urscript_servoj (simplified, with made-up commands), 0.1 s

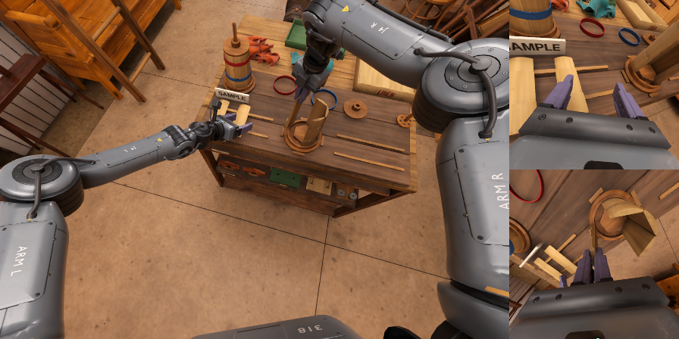R joints 103 15 -123 48 -72 32 -1, 659 -225 1064, 1 8 -100, -81 -58 -5, 9. L joints 81 21 -121 73 4 -2 -79, 669 -17 948, 53 -67 -52, -73 -67 14, 74. Torso joints 485. Base. Camera 215 -7 1592, 36 -5 -93, -14 -99 0
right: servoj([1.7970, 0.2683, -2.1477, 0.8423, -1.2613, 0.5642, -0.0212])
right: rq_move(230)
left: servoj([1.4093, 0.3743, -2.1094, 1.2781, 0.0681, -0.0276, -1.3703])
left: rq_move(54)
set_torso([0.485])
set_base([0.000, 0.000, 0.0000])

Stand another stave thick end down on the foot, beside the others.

right: servoj([1.7524, 0.2184, -2.1442, 0.6999, -1.3341, 0.5177, 0.2196])
right: rq_move(255)
left: servoj([1.4541, 0.2776, -2.0991, 1.2472, -0.2171, -0.2331, -1.1682])
set_torso([0.486])
set_base([0.000, 0.000, 0.0001])
